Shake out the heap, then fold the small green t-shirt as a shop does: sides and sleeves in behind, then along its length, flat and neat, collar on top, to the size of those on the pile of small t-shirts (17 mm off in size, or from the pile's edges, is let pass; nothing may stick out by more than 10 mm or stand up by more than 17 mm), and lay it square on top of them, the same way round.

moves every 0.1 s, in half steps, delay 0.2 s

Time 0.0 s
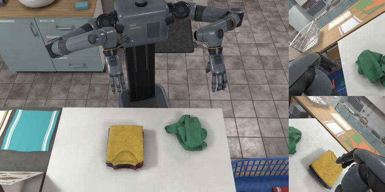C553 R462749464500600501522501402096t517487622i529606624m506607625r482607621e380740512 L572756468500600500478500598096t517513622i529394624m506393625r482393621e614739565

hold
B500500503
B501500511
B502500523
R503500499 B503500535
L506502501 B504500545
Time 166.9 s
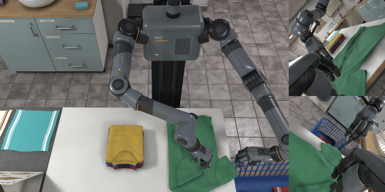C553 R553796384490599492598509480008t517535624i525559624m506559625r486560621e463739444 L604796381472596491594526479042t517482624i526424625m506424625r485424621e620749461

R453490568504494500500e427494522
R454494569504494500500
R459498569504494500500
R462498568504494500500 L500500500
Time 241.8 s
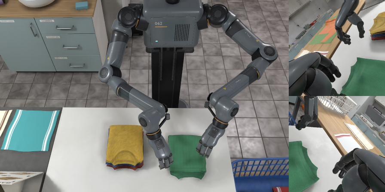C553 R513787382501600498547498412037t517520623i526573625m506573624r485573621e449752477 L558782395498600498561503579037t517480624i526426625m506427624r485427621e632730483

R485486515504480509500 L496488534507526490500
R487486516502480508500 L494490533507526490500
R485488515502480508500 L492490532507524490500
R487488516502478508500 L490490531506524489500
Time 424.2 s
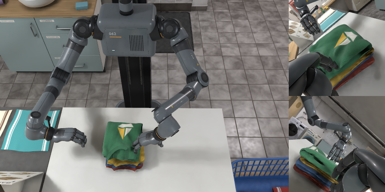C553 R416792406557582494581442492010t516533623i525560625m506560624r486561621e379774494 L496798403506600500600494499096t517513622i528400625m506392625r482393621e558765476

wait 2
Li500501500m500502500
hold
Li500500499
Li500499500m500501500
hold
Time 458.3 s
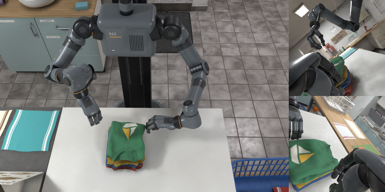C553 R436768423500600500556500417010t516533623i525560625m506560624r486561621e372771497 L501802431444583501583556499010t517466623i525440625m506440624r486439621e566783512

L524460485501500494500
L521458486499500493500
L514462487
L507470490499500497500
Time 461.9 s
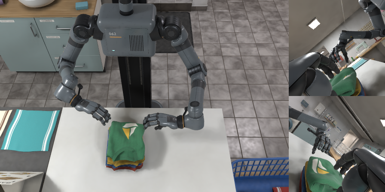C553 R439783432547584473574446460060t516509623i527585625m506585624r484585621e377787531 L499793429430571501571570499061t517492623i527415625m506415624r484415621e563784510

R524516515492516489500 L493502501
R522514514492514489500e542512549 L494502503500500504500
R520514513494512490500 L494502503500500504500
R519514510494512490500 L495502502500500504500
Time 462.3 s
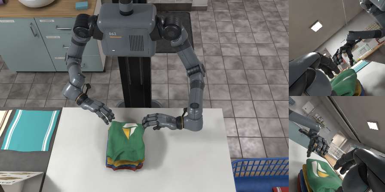C553 R444787435550578462564437455060t516509623i527585625m506585624r484585621e384790543 L498793429427568501568573499061t517492623i527415625m506415624r484415621e562786511

R518512509495510493500 L497502501500500504500
R513510509497508494500 L497502501
R511508508497506494500 L497502501501500503500
R511506506497506496500
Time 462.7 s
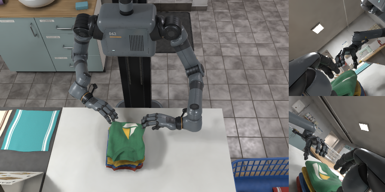C553 R448789437552573455555432453060t516509623i527585625m506585624r484585621e392792552 L497794429424565501565576499061t517492623i527415625m506415624r484415621e561786511

R505504503499504497500 L497500501
hold
hold
hold
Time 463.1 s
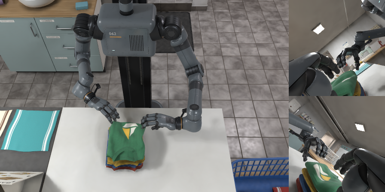C553 R450791438552571452552429452060t516509623i527585625m506585624r484585621e395792556 L496794430424564501564576499061t517492623i527415625m506415624r484415621e560787512

R501502498 L498502499
R504504497 L496504500
R507508495 L491508500
R508512493 L489510499
R508512493 L489508499
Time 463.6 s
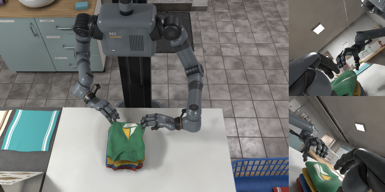C553 R450791438552571452552429452060t516509623i527585625m506585624r484585621e395792556 L496794429424565501565576499061t517492623i527415625m506415624r484415621e560787511

R506512494 L488508501
R506512494 L487510500
R508512493 L488510498
R508510493 L489508499
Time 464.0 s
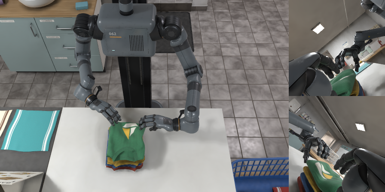C553 R452794436552571452552429452060t516509623i527585625m506585624r484585621e396792555 L493796429424565501565576499061t517492623i527415625m506415624r484415621e559787511

R508510493 L489510499
R506510494 L491508500
R504506497 L493504501
R501504498
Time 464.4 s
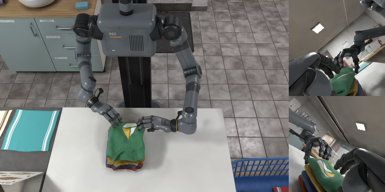C553 R454796435552571452552429452060t516509623i527585625m506585624r484585621e397793553 L491799429424565501565576499061t517492623i527415625m506415624r484415621e557788511

R500502500 L499502502
hold
L500500500
Rt501504500i500498500m500497500r500498500 Lt500496500i500503500m500503500r500503500
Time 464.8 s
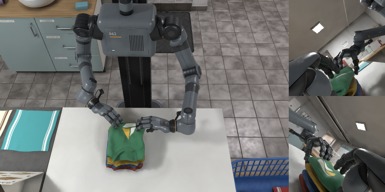C553 R454797434552571452552429452060t516509623i527585625m506585624r484585621e397793553 L490799429424565501565576499061t517492623i527415625m506415624r484415621e557788511

Rt501506500i500496500m500495500r500495500 Lt500494500i500505500m500505500r500505500
Rm500495500 Lt500494500
Rt500505500i500496500m500495500r500495500 Lt500495500i500505500m500505500r500505500
Rt500504500i500495500m500495500r500495500 Lt500496500i500505500m500505500r500505500
Ri500495500m500495500r500495500 Lt500496500i500505500m500505500r500505500
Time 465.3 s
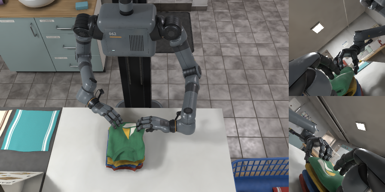C553 R454797434552571452552429452052t517513623i527582625m506581625r484581621e397793553 L490799429424565501565576499052t517487623i527419625m506419624r484419621e557788511

Rt500503500i500495500m500495500r500495500 Lt500496500i500505500m500505500r500505500
Rt500503500i499495500m500495500r500494500 Lt500496500i500505500m500505500r500505500
Rt500504500i499494500m500495500r501494500 Lt500496500i500505500m500505500r500506500
Ri499494500m500495500r501494500 Lt500496500i500505500m500505500r501506500
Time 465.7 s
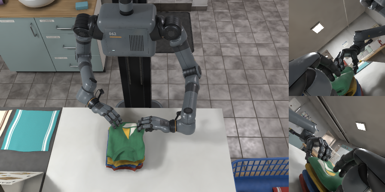C553 R454797434552571452552429452043t517517623i526577625m506575625r485576621e397793553 L490799429424565501565576499042t517483623i526425625m506425624r485425621e557788511

Rt500504500i499494500m500495500r501494500 Lt500496500i499505500m500505500r501506500
Rt500504500i499494500m500495500r501494500 Lt500496500i499505500m500505500r501506500
Rt500504500i499494500m500495500r501494500 Lt500496500i499505500m500505500r501506500
Rt500504500i499494500m500495500r501494500 Lt500496500i499506500m500505500r501506500
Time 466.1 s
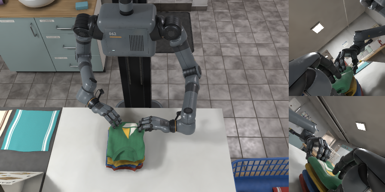C553 R454797434552571452552429452032t517521623i526570625m506569625r485569621e397793553 L490799429424565501565576499031t517478624i526431625m506431624r486432621e557788511

Rt500504500i499494500m500495500r501494499 Lt500495500i499506500m500505500r501506500
Rt500504500i499493500m500495500r501494499 Lt500495500i499506500m500505500r501506500
Rt500505500i499493500m500495500r501494500 Lt500495500i499506500m500505500r501506499
Rt500505500i499493499m500495500 Lt500495500i499506500m500505500r501506499
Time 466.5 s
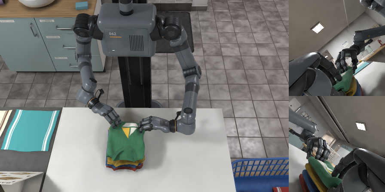C553 R454797434552571452552429452021t517525624i525562625m506563625r486561621e397793553 L490799429424565501565576499021t517474624i525437625m506437625r486439621e557788511

Rt500505500i499493499m500494500r500495500 Lt500495500i499506500m500505500r501506500
Rt500505500i499493500m500494500r501494499 Lt500495500i499507500m500505500
Rt500506500m500494500r501494499 Lt500494500i499507499m500506500r500505500
Rt500507500i499494499m500493499r501494500 Lt500494500i499508498m500506500r500505499
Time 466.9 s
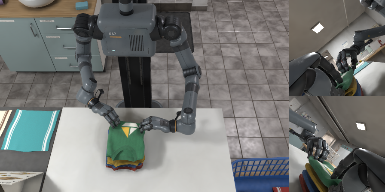C553 R454797434552571452552429452010t517530624i524555625m506558625r487556621e397793553 L490799429424565501565576499009t517469624i524444625m506443625r487446621e557788511

Rt500508500m500493499 Lt500493499m500506499
Rt501510497i500494498m500495498 Lt501495499i500504499m500502499
Rt502526490i499485494m500491495 Lt502481494i499512496m500506497r500501500
Rt505540481i498478489m500486492r500498499 Lt504467486i498520491m500510494
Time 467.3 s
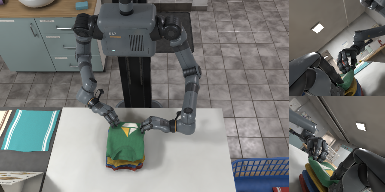C553 R454797434552571452552429452005t517531625i524551625m506554626r487550622e397793553 L490799429424565501565576499003t516467625i524447626m506447626r487451621e557788511

Rt506543479i498475487m500484492 Lt506459478i498526487m500514492
hold
Rm500485492
Lt506461479
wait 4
L500500500
hold
L500498500
hold
R501500498
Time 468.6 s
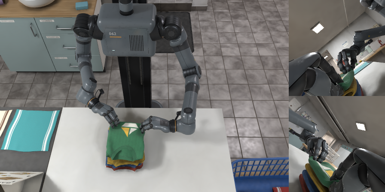C553 R454797434552571452552429452002t516534624i524550625m506553626r487549621e397793553 L490799429424564501564576499000t516464624i524447626m506447625r487452621e557788511

L498498499
hold
R500500500
L500498500
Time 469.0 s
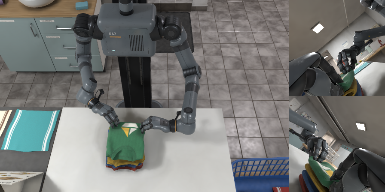C553 R454797434552571452552429452002t516534624i524550625m506553626r487549621e397793552 L490799429424565501565576499000t516464624i524447626m506447625r487452621e557788511

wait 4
R500500500
hold
hold
R500498500 L499498502
R498496499 L497494501
R498494499 L497492501
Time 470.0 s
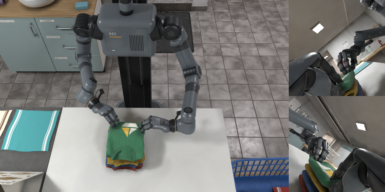C553 R454797434552571452552429452002t516534624i524550625m506553626r487549621e397793552 L489798429424565501565576499000t516464624i524447626m506447625r487452621e557788511

R496492500 L497492501
R496492500 L497494501
R496494500 L497496501
R495498497 L495498502
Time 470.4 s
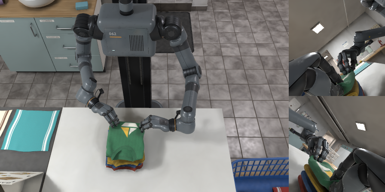C553 R454796434552571452552429452002t516534624i524550625m506553626r487549621e397793552 L489797429424565501565576499000t516464624i524447626m506447625r487452621e557788511

R493500496 L494498503
R490500497 L494500503
R490500497 L495500502
L496500500
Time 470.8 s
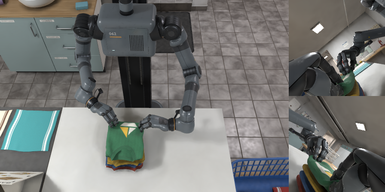C553 R453795433552571452552429452002t516534624i524550625m506553626r487548621e396793552 L488796430424565501565576499000t516464624i524447626m506447625r487452621e557788511

R496502498e504502500 L497502501
R496504498 L497504501
R496506498 L498504499
R498508499 L500504500
